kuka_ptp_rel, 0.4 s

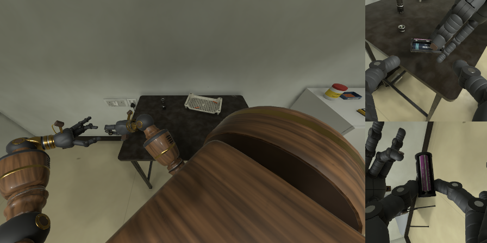R joints 12 -7 108 29 -68 123, 652 -81 155, 72 52 -45, -12 -55 -83, 14, tips 0 -17 144, 23 78 145, 0 15 146, -23 78 145. L joints 53 -4 39 68 -97 -1, 682 -22 170, -15 -93 -34, -99 16 0, 66, tips 0 43 145, 23 -100 131, 0 -41 147, -23 -100 131. Torso joints 683. Camera 107 -56 671, 47 -48 -74, -71 -70 0

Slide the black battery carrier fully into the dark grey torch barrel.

R: PTP_REL {A1 0.11, A2 -0.12, A3 -0.12, A4 -0.08, A5 -0.07, A6 -0.09}
R: GRIP(0.6)
L: PTP_REL {A1 0.31, A2 0.44, A3 -0.28, A4 0.31, A5 -0.25, A6 -0.06}
L: GRIP(66.4)
